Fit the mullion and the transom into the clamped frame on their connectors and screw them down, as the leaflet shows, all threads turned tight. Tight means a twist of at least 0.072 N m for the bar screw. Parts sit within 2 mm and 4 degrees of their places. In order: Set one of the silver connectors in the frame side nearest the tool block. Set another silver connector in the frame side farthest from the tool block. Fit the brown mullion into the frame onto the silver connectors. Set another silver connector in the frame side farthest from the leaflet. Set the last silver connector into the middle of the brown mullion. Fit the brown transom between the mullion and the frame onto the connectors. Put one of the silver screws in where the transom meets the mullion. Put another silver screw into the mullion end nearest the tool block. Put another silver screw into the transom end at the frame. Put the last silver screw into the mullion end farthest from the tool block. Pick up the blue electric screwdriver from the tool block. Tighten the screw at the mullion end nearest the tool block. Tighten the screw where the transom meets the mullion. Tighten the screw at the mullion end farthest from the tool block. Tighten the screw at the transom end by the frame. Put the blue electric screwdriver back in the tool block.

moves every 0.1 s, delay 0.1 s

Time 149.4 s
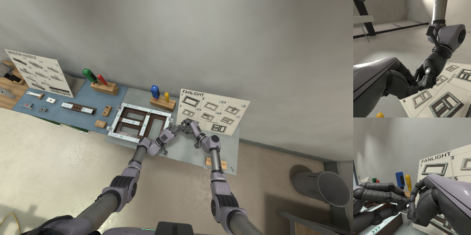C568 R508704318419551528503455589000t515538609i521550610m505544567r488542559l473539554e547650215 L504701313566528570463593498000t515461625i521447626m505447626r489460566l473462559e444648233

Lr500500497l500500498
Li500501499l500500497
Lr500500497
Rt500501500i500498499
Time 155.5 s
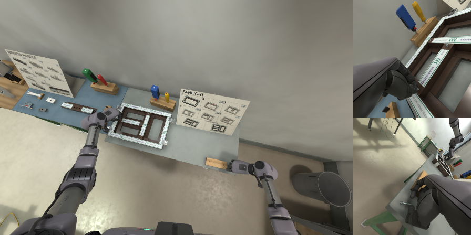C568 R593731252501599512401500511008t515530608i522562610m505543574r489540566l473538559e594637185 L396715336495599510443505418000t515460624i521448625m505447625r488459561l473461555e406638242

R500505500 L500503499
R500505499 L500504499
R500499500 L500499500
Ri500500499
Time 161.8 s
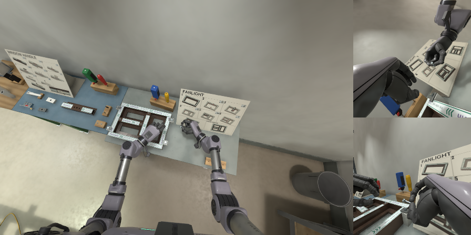C568 R507704318418550528503455589000t515538608i521551610m505544564r488542558l472540552e547650215 L479697313541563566439573468018t515469624i522437625m505437626r489460566l473462560e431649203

L549497487511507491500
L538498490509506492500
L521499495
hold
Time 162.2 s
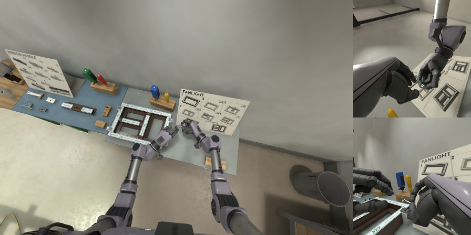C568 R507704318418550528503455589000t515538608i521551610m505544564r488542558l472540552e547650215 L498695308553547571447583485018t515469624i522437625m505437626r489460566l473462560e442650205

L501500500500501499500
hold
hold
hold
hold
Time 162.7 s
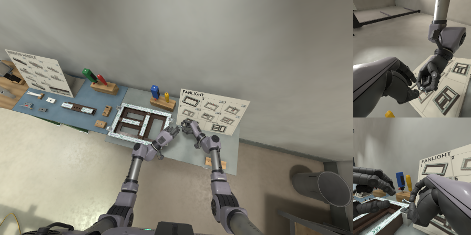C568 R507704318418550528503455589000t515538608i521551610m505544564r488542558l472540552e547650215 L498695308554546570448584485018t515469624i522437625m505437626r489460566l473462560e443650206

L505503503500499502500
L511506507499497504500
L515508510499496505500
L514509510499497505500
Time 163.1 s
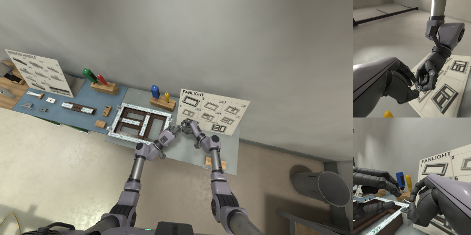C568 R508704318418550528503455589000t515538608i521551610m505544564r488542558l472540552e547650215 L502697310550549572445582483018t515469624i522437625m505437626r489460566l473462560e446650206

L510508509
L506506506
L502503503
hold
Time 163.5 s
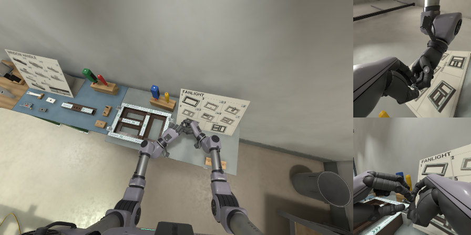C568 R507704318418550528503455589000t515538608i521551610m505544564r488542558l472540552e547650215 L505700313547551572442580482018t515469624i522437625m505437626r489460566l473462560e450650210

R500500500
L500500500
Lt500498500i500502500m500503500
Lt500495500i500505500m500506500
Lt500495500m500506500
Lt500495500i500505500m500506499
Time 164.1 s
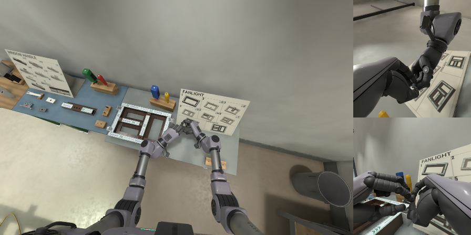C568 R507704318418550528503455589000t515538608i521551610m505544564r488542558l472540552e547650215 L505700313547551572442580482013t515467624i522439625m505440626r489460566l473462560e450650211

Lt500495500i500505500m500506499
Lt500495500i499505500m500506500
Lt500495500i499506500
Lt500497499i500501499m500501499
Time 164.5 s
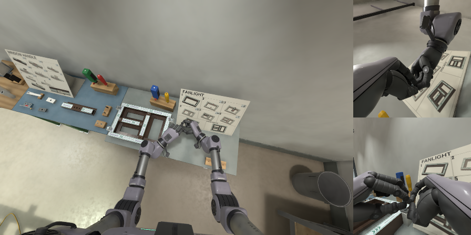C568 R507704318418550528503455589000t515538608i521551610m505544564r488542558l472540552e547650215 L505700313547551572442580482001t515462625i521445626m505447626r489460566l473462560e450650211

Lt501497498i500501499r500500498l500500498
Lt501493498i500503499m500504498r500500497
Lr500500497l500500497
Lt500495499i500504499r500500497
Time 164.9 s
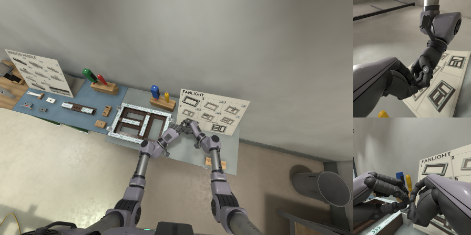C568 R507704318418550528503455589000t515538608i521551610m505544564r488542558l472540552e547650215 L505700313547551572442580482000t515460624i521446625m505447625r489460564l473462558e450650211

hold
Ri500497498
R500500500t500501499i500499499
Rt500499500i500501500 L499499499
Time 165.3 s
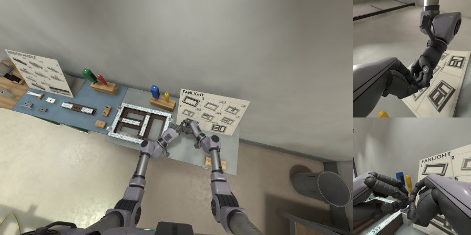C568 R507704318418550528503455589000t515538608i521551610m505544564r488542558l472540552e547650215 L505700313547551572442580482000t515460625i521448625m505448625r489460562l473462556e450650211

hold
Rt500499500i500501500
Rt500498500i500502500
Rt500496500i500504500
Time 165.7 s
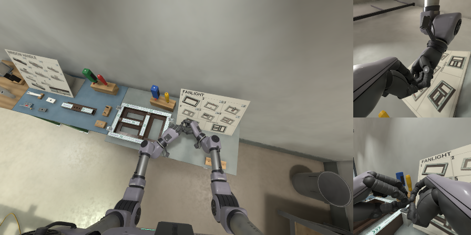C568 R507704318418550528503455589000t515537608i521552610m505544564r488542558l472540552e547650215 L505700313547551572442580482000t515460624i521448625m505449625r489460561l473462556e450650210

Rt500493500i501509500m500499503r500499502l500499502
Rt500493500i501509500m500499506r500499505l500499504 L500500499
Rt500496500m500499507r500499506l500499505 L497496496
Rt500499500m500500506r500499505l500499505 L493492492
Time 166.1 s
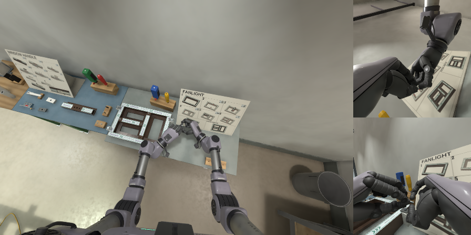C568 R507704318418550528503455589006t515531608i522560610m505543567r488541560l473539554e547650215 L505700313547551572442580482000t515459624i521448625m505449625r489460561l473462556e450650210

R499500499t500501501r500499503 L491490490
Rm500500502r500500502l500499502 L492490491
Rm500500501 L495494495
Rr500500501l500500501
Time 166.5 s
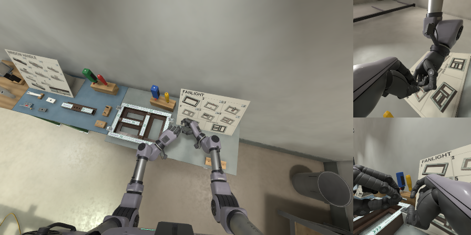C568 R507704318418550528503455589008t515530609i522562610m505543573r489540565l473538559e547650215 L502696309547551572442580482000t515459624i521448625m505449625r489460561l473462556e448650204

hold
L501499500
hold
R502498499500500499500t500498500i500502500 L498500500499500501500
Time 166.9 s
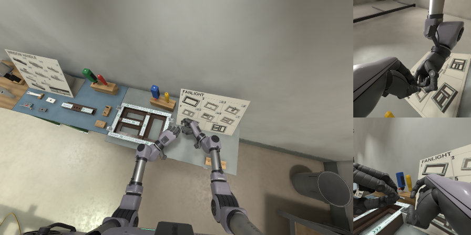C568 R507704318418550528503455589008t515530609i522562610m505543574r489540566l473538560e547650215 L501695309547551572442580482000t515459624i521448625m505449625r489460561l473462556e448650203

R511492496502502495500t500495500i500505500 L489502499497502503500
R522485491504505491500t500491501i501508500 L479503498494506506500
R532478486505508488500t500490500i501510500 L469503497490509509500
R539472484506509485500t500489500i501511501 L462503498488510511500
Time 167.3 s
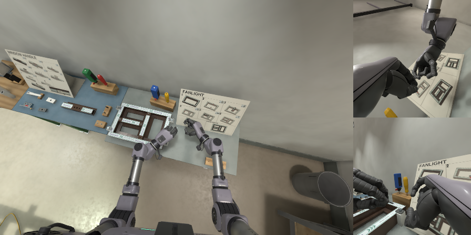C568 R514700315425557534503451587018t515523609i523569610m505543574r489540566l473538560e547650208 L495697308548558566436574480000t515459624i521448625m505450625r489460561l473462556e445650202

R543469482506510483500t500493500 L458504498488510512500
R544470482506510483500t500496501 L456504497488511513500
R545469482506510482500 L451505497487513516500
R545469483505511482500 L449505497487514519500
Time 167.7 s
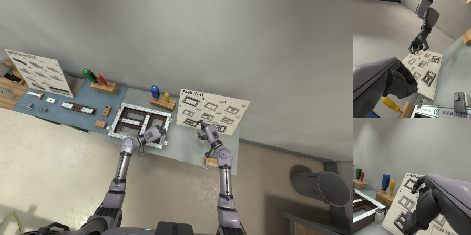C568 R534687308448570549501443582031t515515610i524578611m505543574r489540566l473538560e549649189 L476699306544578545420557481000t515459624i521448625m505450625r489460561l473462556e432650205

R544470484504511482500 L448506497487515520500
R543471483503510481500 L447506496488515521500
R541472485502510482500 L447507496489515521500
R539474486501509484500 L450508496490515521500
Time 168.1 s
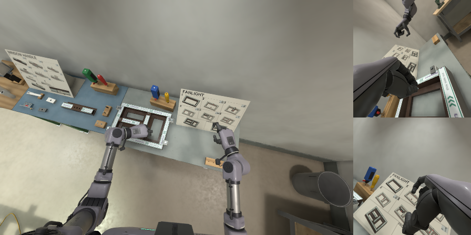C568 R554674301476578558497440580031t515514610i524578611m505543574r489540566l473538560e552646176 L452702303525594521404527493000t515459624i521448625m505450625r489460561l473462556e418647214

R538475486501509484500 L459512497493512518500
R537476486501509484500 L471517497495509513500
R531480488501508486500 L485520497497505507500
R523485492500506490500 L497518500499502502500
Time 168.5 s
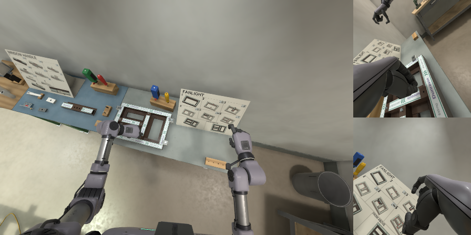C568 R571663294502580561494440579031t515514610i524578611m505543574r489540566l473538560e558642168 L435708302505599510400504507000t515459624i521448625m505450625r489460561l473462556e414646223

R513493496500504494500 L501511500
hold
R500501500
hold
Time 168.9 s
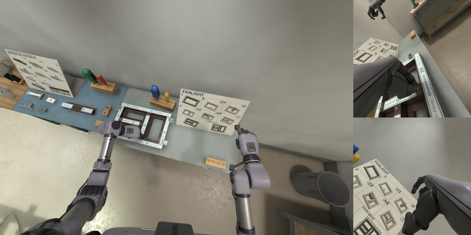C568 R576660293511579560493440580031t515514610i524578611m505543574r489540566l473538560e561641165 L435712302504599509400504508000t515459624i521448625m505450625r489460561l473462556e416646225

hold
hold
hold
R501501500
hold
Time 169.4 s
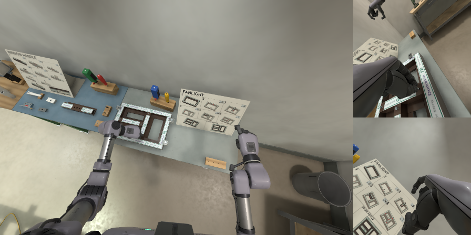C568 R577660293511579560493440580031t515514610i524578611m505543574r489540566l473538560e561641165 L435712302504599509400504508000t515459624i521448625m505450625r489460561l473462556e416646225

hold
hold
hold
L500501500
L500503500
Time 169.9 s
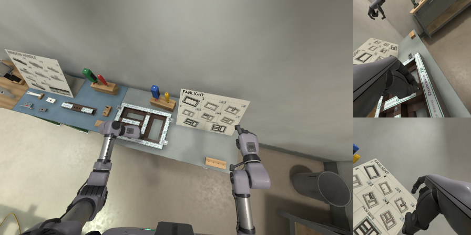C568 R577660293511579560493440580031t515514610i524578611m505543574r489540566l473538560e561641165 L435712302504599509400504508000t515459624i521448625m505450625r489460561l473462556e416646225

L499503499
L499502499
L500502500
L501502501
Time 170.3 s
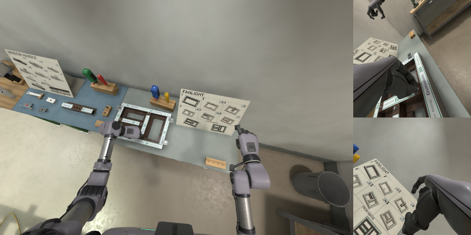C568 R577660293511579560493440580031t515514610i524578611m505543574r489540566l473538560e561641165 L434714301504600509400504508000t515459624i521448625m505450625r489460561l473462556e416646225

L501501501
hold
L501501500
L501502501
hold
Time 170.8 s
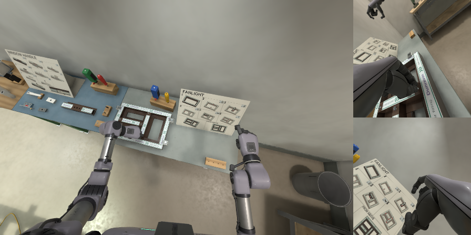C568 R577660293511579560493440580031t515514610i524578611m505543574r489540566l473538560e561641165 L435714301504599509400504508000t515459624i521448625m505450625r489460561l473462556e416646226

L501501500
L501501500
hold
L500501501
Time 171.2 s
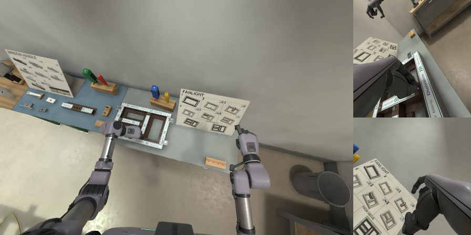C568 R577660293511579560493440580031t515514610i524578611m505543574r489540566l473538560e561641165 L435715302504599509400504508000t515459624i521448625m505450625r489460561l473462556e417646226

L500502500
L500503499
L500504499
hold
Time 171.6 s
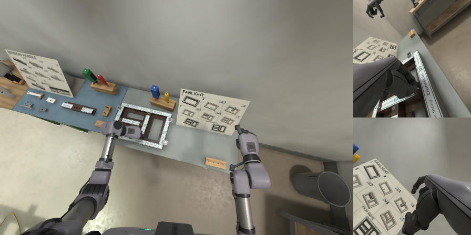C568 R577660293511579560493440580031t515514610i524578611m505543574r489540566l473538560e561641165 L435716302504599509400504508000t515459624i521448625m505450625r489460561l473462556e417646226

hold
hold
L500502500t500497499i500501500m500501500r500499500l500499499
L500504500t500502500i500496500m500495500r500500502l500500501
L500505500t500509500i501489501m500489500r500500504l500500503
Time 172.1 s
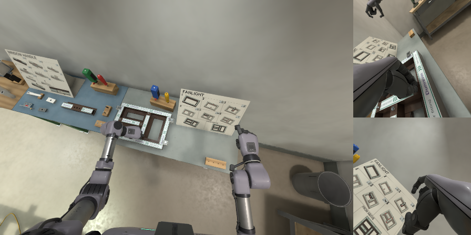C568 R577660293511579560493440580031t515514610i524578611m505543574r489540566l473538560e561641165 L435717302504599509400504508000t515459624i521448625m505449625r489460561l473462556e417646226

L500504500t500510500i501488501m500488500r500501504l500501504
Lt500508500i501492500
Lr500500501l500500501
hold
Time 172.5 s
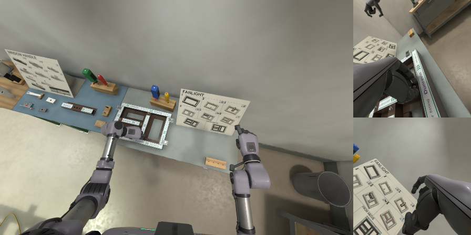C568 R577660293511579560493440580031t515514610i524578611m505543574r489540566l473538560e561641165 L435718302504599509400504508016t515468624i522437626m505437625r489460566l473463559e418646227

hold
hold
L500499500
L500493500
L499485500
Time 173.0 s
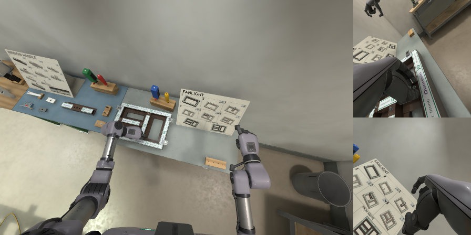C568 R577660293511579560493440580031t515514610i524578611m505543574r489540566l473538560e561641165 L435718302504599509400504508018t515469624i522436625m505436625r489460566l473462560e418646227

L499478500
L500475500
L500477500
L500483500
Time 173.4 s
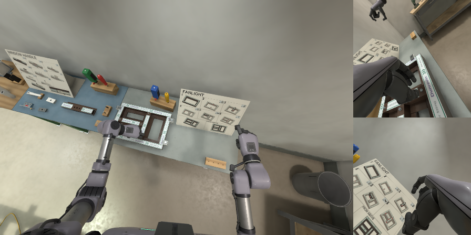C568 R577660293511579560493440580031t515514610i524578611m505543574r489540566l473538560e561641165 L435708302504599509400503508018t515469624i522436625m505436625r489460566l473462560e415646224

L500490500
hold
hold
hold
L500500500
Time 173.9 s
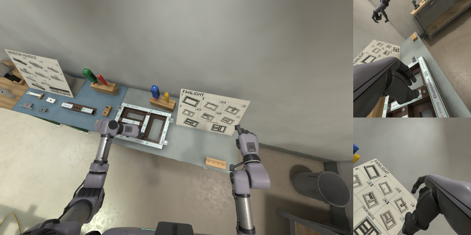C568 R577660293511579560493440580031t515514610i524578611m505543574r489540566l473538560e561641165 L435704302504599509400504508018t515469624i522436625m505436625r489460566l473462560e413645224

Lt500505502i500494502m500498501r500500501
Lt500518503i502481503m500487503r500502513l500502505
Lt500531501i503468501m500475503r500489539l500499526
Lt500535497i503467497m500470501r497453553l496475546
Lt500526496i502478496m500472498r495436539l489445539
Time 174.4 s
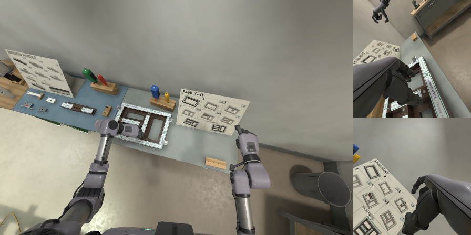C568 R577660293511579560493440580031t515514610i524578611m505543574r489540566l473538560e561641165 L435704302504599509400504508065t515493627i524409628m505418629r489457595l474465578e413645224

Lm500481497r496454515l488442516
Lr498476500
Lr499490498l497486495
Ll499495498 B500500499
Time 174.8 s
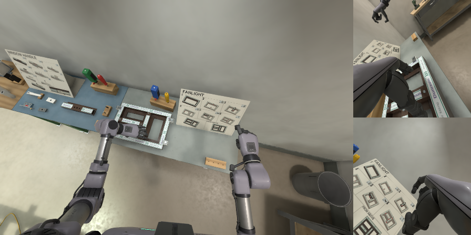C568 R577660293511579560493440580031t515514610i524578611m505543574r489540566l473538560e561641165 L435704302504599509400504508096t515512623i526396625m505394626r484398623l462404606e413645224

Ll499497499 B500498489
Ll500498499 B500494471
Ll500498499 B500491456
B499490450
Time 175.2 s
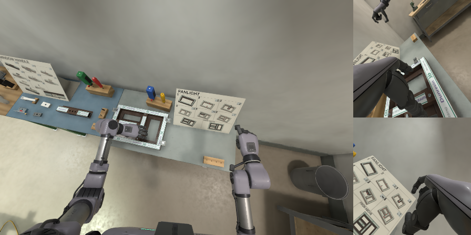C568 R580661294511579560493440580031t515514610i524578611m505543574r489540566l473538560e565641167 L439705303504599509400504508096t515513623i526396625m505394626r484394622l461400604e416646223

B499491457
B500494472
hold
hold
